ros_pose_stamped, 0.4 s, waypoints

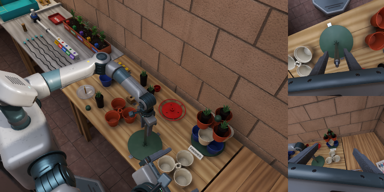R 409 -473 659, 80 18 -57, 1 -96 -29, 128. L 581 -53 186, 0 0 -100, 5 100 0, 56. Base. Camera 152 -647 1340, 37 53 -76, 84 -55 2
right_pose: {position: {x: 0.4090, y: -0.4727, z: 0.6590}, orientation: {x: -0.883, y: 0.059, z: -0.446, w: 0.133}}
right_gripper: {position: 0.1280}
left_pose: {position: {x: 0.5807, y: -0.0534, z: 0.1855}, orientation: {x: 0.024, y: 1.000, z: 0.001, w: 0.001}}
left_gripper: {position: 0.0556}
base: {forward: 0.0000, left: 0.0000, turn_left: 0.000}

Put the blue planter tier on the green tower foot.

right_pose: {position: {x: 0.4088, y: -0.4724, z: 0.6590}, orientation: {x: -0.883, y: 0.059, z: -0.447, w: 0.133}}
left_pose: {position: {x: 0.5814, y: -0.0464, z: 0.2826}, orientation: {x: -0.031, y: 0.999, z: -0.001, w: -0.008}}
left_gripper: {position: 0.0621}
base: {forward: 0.0000, left: 0.0001, turn_left: 0.000}
